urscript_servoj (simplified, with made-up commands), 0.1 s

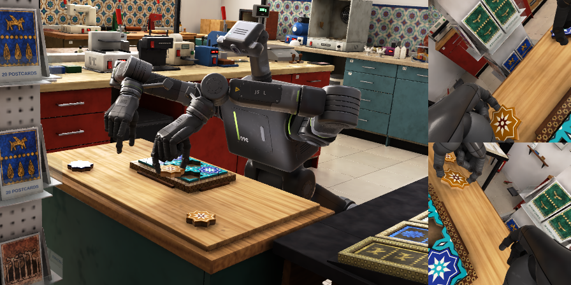R joints 125 35 -86 97 84 -70 37, 604 -71 83, -1 0 -100, 87 49 0, 43, tips 15 7 124, 15 86 125, 6 44 74, -10 40 66, -22 39 59. L joints 138 41 -105 97 88 -63 43, 626 146 83, 0 0 -100, -96 28 0, 32, tips 15 -14 124, 15 -78 126, 6 -44 66, -10 -40 59, -21 -40 53. Torso joints 88. Base. Camera 1459 1096 489, -69 -67 -26, -71 70 7
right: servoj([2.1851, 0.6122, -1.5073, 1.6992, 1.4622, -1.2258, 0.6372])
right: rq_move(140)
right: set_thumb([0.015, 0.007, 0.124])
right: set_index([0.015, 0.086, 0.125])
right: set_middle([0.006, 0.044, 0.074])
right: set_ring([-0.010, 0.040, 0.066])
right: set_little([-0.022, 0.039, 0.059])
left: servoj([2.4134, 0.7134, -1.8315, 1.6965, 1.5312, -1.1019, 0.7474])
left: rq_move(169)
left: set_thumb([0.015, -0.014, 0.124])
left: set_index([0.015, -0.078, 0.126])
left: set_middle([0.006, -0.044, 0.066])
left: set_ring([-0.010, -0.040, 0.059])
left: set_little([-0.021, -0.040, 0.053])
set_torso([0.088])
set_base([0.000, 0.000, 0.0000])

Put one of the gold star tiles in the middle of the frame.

right: servoj([2.1302, 0.6245, -1.4971, 1.5114, 1.5446, -1.1636, 0.3330])
right: set_middle([0.006, 0.044, 0.073])
right: set_ring([-0.010, 0.041, 0.065])
right: set_little([-0.021, 0.039, 0.060])
left: servoj([2.4339, 0.6744, -1.8150, 1.8420, 1.5006, -1.1144, 0.8926])
left: rq_move(209)
left: set_thumb([0.016, -0.030, 0.122])
left: set_index([0.016, -0.062, 0.123])
left: set_middle([0.006, -0.044, 0.063])
left: set_ring([-0.010, -0.041, 0.057])
left: set_little([-0.021, -0.041, 0.051])
set_torso([0.089])
set_base([0.000, 0.000, -0.0002])
